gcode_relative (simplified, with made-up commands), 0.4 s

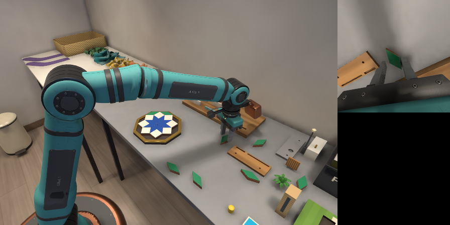R 820 8 34, 0 0 -100, -6 100 0, 39. Base. Camera 387 -508 637, 25 77 -59, 94 -35 -5

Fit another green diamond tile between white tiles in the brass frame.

G91 G1 X-1.9 Y1.5 Z-6.3
